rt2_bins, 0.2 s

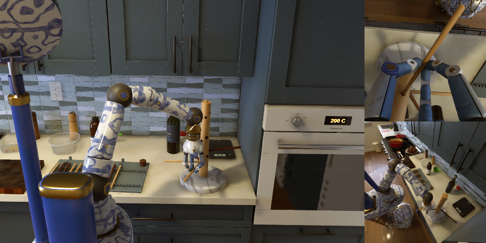R 365 -342 126, 1 0 -100, 38 93 0, 6, tips 0 -16 147, 5 5 146, -8 5 145. Base. Camera -969 -372 906, 92 5 -38, 6 -100 1

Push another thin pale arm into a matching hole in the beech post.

0 133 126 129 127 127 130 255 128 130 127 125 127 126 131 126 126 128 128 128
